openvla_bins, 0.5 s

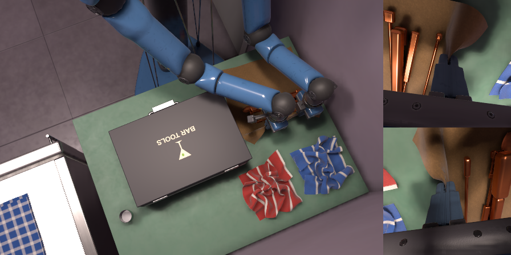R 288 -10 1324, 2 27 96, -38 -89 26, 2. L 410 -58 1335, 2 28 96, 38 89 -26, 2. Base. Camera 1339, 0 -22 -97

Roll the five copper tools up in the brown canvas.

122 113 125 122 130 128 0 122 112 125 113 134 126 0 128 128 128
